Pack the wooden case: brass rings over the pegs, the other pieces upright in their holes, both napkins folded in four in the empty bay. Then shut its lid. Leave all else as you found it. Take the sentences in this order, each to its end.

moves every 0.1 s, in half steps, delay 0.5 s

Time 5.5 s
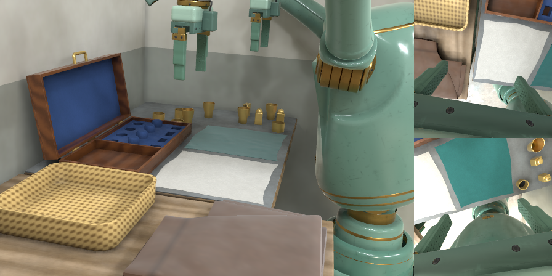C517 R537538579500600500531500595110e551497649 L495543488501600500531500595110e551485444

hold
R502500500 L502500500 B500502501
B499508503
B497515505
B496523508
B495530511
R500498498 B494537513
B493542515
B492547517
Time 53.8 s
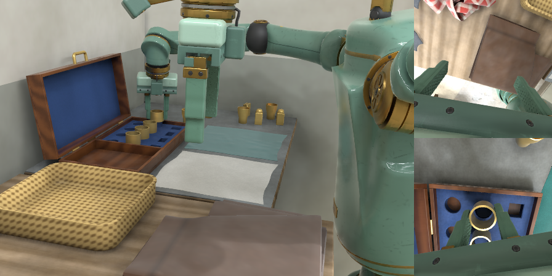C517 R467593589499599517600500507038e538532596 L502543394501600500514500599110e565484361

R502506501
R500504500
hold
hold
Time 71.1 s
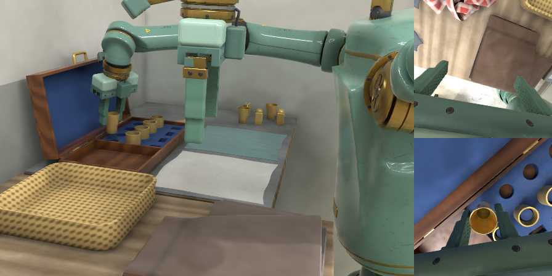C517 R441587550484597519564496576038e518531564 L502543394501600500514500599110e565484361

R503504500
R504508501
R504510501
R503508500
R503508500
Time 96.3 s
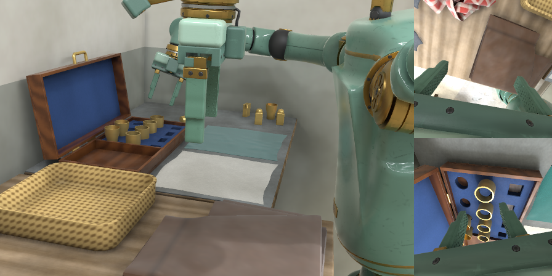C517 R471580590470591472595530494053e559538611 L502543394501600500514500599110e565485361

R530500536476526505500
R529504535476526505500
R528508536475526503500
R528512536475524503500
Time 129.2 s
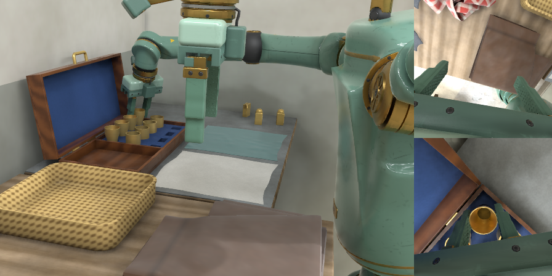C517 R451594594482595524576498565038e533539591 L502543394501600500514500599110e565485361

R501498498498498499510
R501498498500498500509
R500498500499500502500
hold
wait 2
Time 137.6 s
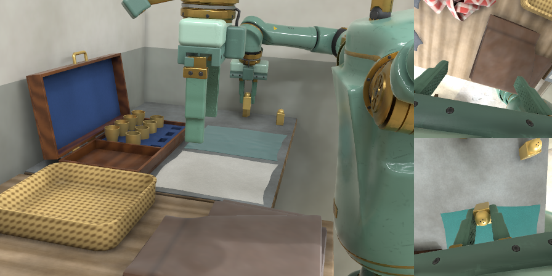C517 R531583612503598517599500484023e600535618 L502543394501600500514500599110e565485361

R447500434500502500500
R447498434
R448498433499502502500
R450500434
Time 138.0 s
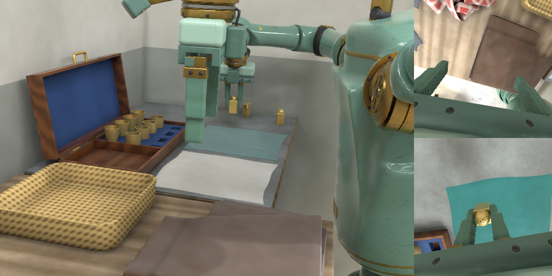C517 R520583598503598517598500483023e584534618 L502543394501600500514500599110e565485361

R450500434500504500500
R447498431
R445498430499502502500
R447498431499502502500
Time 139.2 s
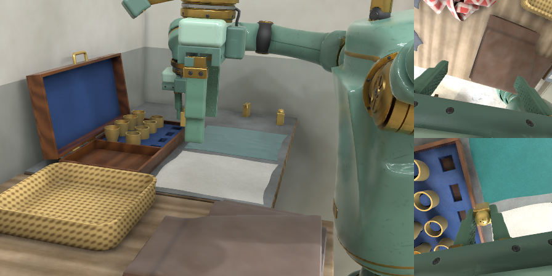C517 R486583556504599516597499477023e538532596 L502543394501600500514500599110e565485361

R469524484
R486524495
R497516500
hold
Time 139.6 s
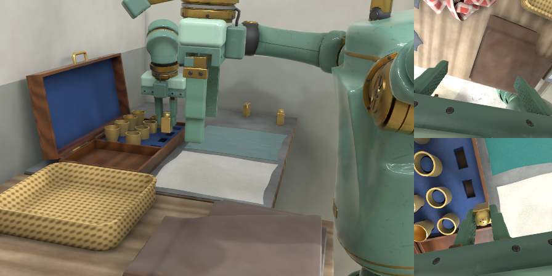C517 R475585544505598517597499476023e527532583 L502543394501600500514500599110e565485361

hold
R502498501
hold
hold
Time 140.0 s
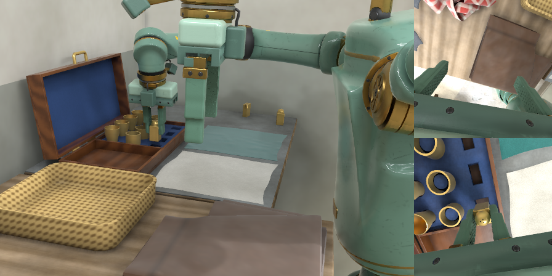C517 R471589542505598517597500476023e525535579 L502543394501600500514500599110e565485361

hold
R502498501
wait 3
R502502501
R500504500
R500508500
R500508500
R500508500
R500508500
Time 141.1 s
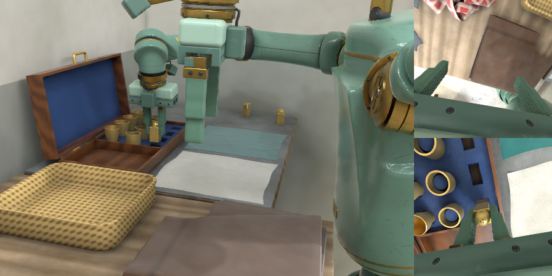C517 R471589542504598517597500476023e525535579 L502543394501600500514500599110e565485361

R500508500
R503508500
R503508500
R500508500
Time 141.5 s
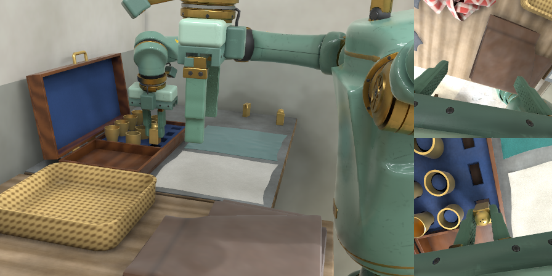C517 R471591542504598517597500476023e525536579 L502543394501600500514500599110e565485361

R500498500
hold
hold
hold
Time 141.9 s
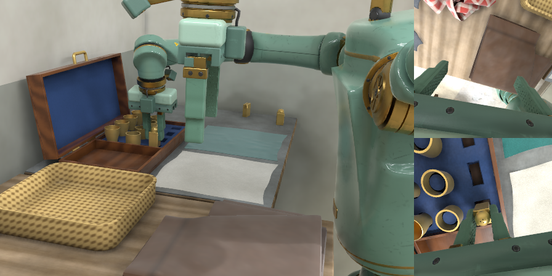C517 R471593542504598517597500476023e525537579 L502543394501600500514500599110e565485361

hold
hold
hold
R501500498
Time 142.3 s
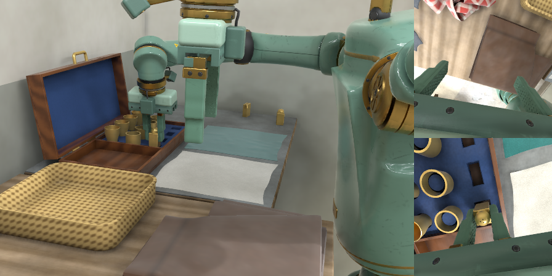C517 R471593542504598517597500476023e525537579 L502543394501600500514500599110e565485361

R501502498
R501504498
R501506498
R501508498
R501498498
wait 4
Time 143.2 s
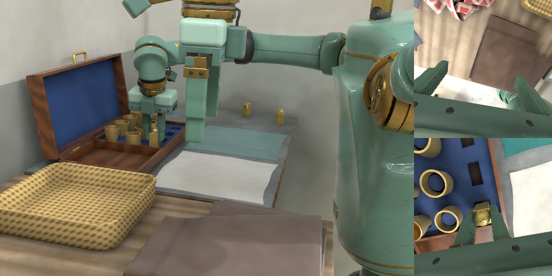C517 R471594542504598517597500476023e525538579 L502543394501600500514500599110e565485361

hold
R500498497499500502500
R501500498
R501502498
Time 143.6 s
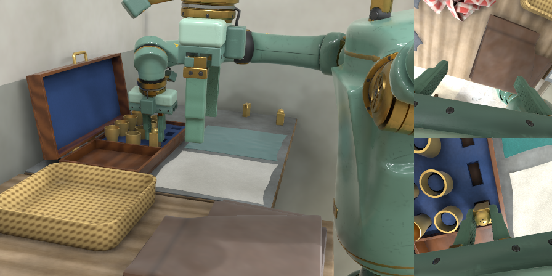C517 R471593542504598517597500476023e525537579 L502543394501600500514500599110e565485361

R500504500
R500506500
R501506498
R501506498
R501504498
R501506498
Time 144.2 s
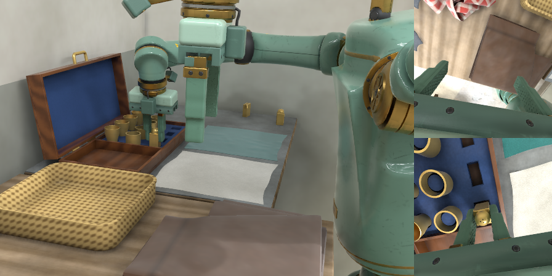C517 R471594542504598517597500476023e525537579 L502543394501600500514500599110e565485361

R501506498
hold
hold
hold
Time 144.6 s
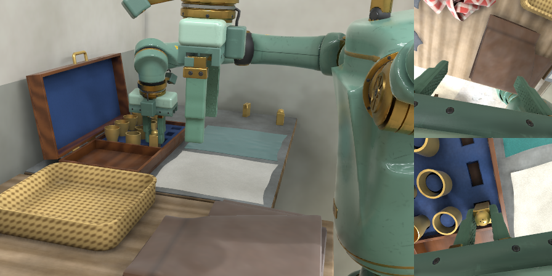C517 R471595542504598517597500476023e525538579 L502543394501600500514500599110e565485361

R501500498500500500510
R501500498500500500506
hold
hold
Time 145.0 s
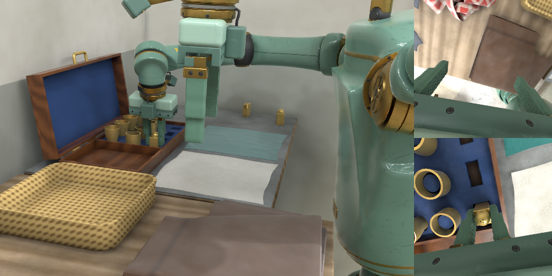C517 R471596542504598517597500476023e525539579 L502543394501600500514500599110e565485361

hold
R500498500
hold
hold
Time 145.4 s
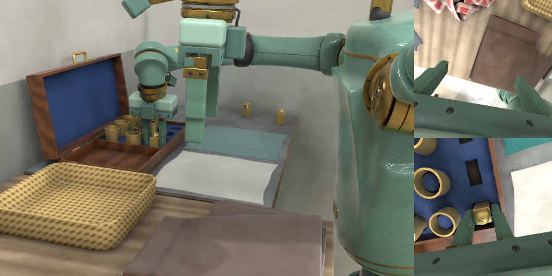C517 R471596542504598517597500476029e525539579 L502543394501600500514500599110e565485361

hold
R502480501
R503460502
R505438506
R512430514
R534446534
R557472554498496499503
R569490568
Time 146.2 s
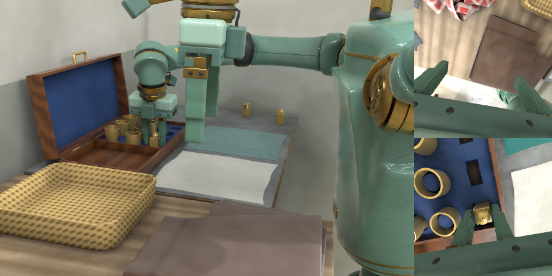C517 R471594542504599517597500476029e525537579 L502543394501600500514500599110e565485361

R569496568501496498500
R570500566501496498500
R570502566
R570500566498498499500
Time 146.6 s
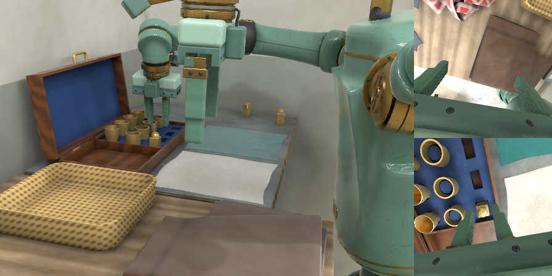C517 R476582547504599517597500477029e530530587 L502543394501600500514500599110e565485361

R570500566500498497503
R570500566501496498500
R572500568501496498500
R573500569
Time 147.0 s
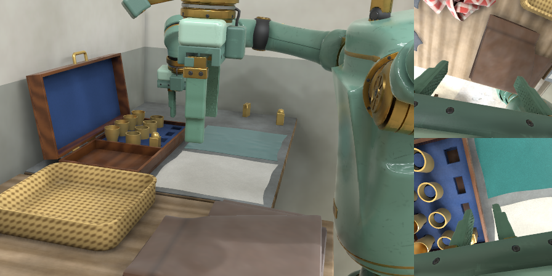C517 R490582561503599517598501480032e544530601 L502543394501600500514500599110e565485361

R573500569500498500500
R570500566500496500500
R568500565501496498500
R570500566500496497503
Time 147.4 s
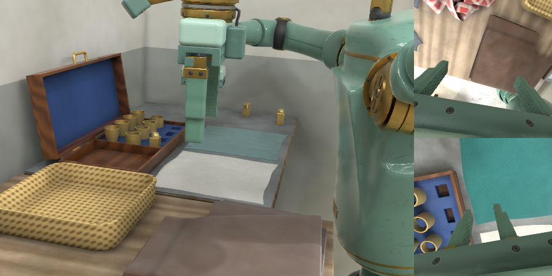C517 R504582574502599517598501482035e562530612 L502543394501600500514500599110e565485361

R572500568
R569500568501498498500
R567500567501498498500
R569500568501496498500
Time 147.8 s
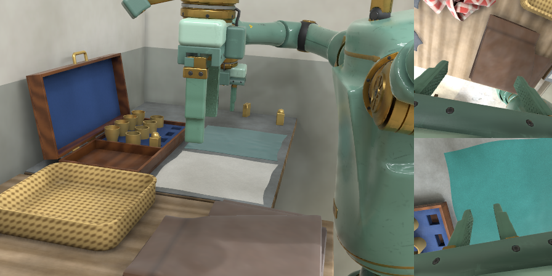C517 R518582588502599517599501484035e582532617 L502543394501600500514500599110e565485361

R572500568500496500503
R572500568
R572500568501498498500
R567502567503496500500
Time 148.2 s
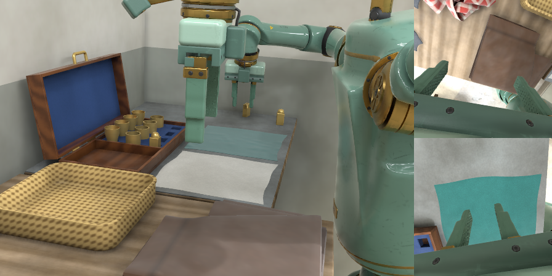C517 R532582602502599517599500487038e601535618 L502543394501600500514500599110e565485361

R564510564e565510472
R561528562e554514473
R553544556e544512476
R535556537e528516484
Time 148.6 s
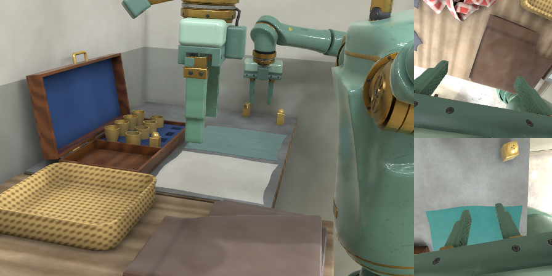C517 R547582616501599516599500489041e620538613 L502543394501600500514500599110e565485361

R518560516
R504550505
R502538501
R501520498
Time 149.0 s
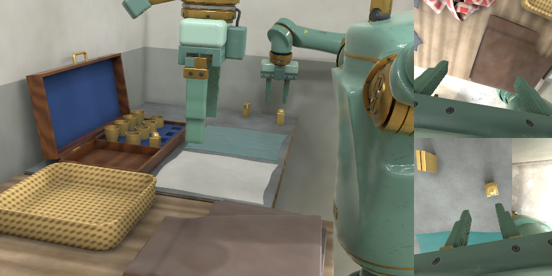C517 R560586629501599517600501490041e632540608 L502543394501600500514500599110e566485361

hold
hold
hold
hold
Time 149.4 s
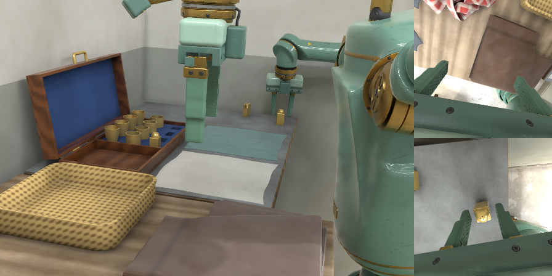C517 R563598633502599517600500490041e633543607 L502543394501600500514500599110e565485361

R500500500500498500493
hold
R500500500500500500493
hold
R500498500500500500493
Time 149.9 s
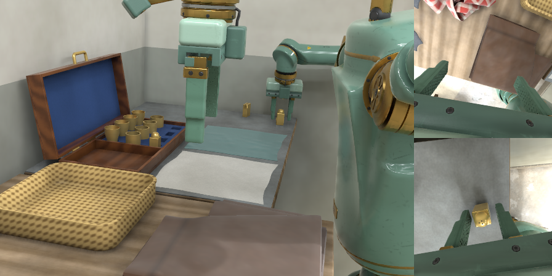C517 R563599633501599517600500490041e633543606 L502543394501600500514500599110e565485361

hold
R500498500500500500493
hold
hold
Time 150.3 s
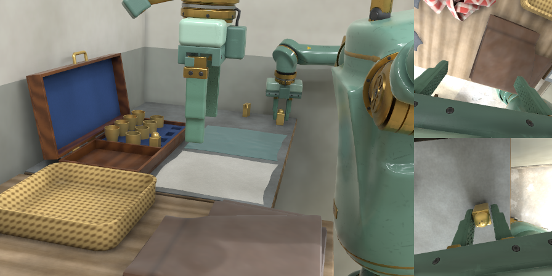C517 R563599633501599517600500491027e633543606 L502543394501600500514500599110e565485361

R503500500500500500504
hold
hold
R500498500
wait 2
